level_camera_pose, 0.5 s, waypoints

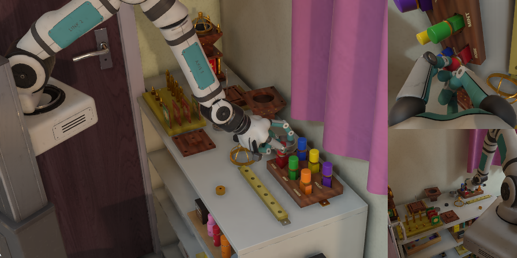R 162 1028 1418, 67 71 21, -50 22 84, 20, tips 0 -15 145, -22 7 87, -9 -14 111, -12 18 149, -39 -13 146. Base. Camera 1115, -4 55 83, 100 8 0
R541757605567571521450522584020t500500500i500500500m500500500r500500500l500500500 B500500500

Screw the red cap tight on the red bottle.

R540757605570571492489522597005t500513492i501499506m498498493r510481489
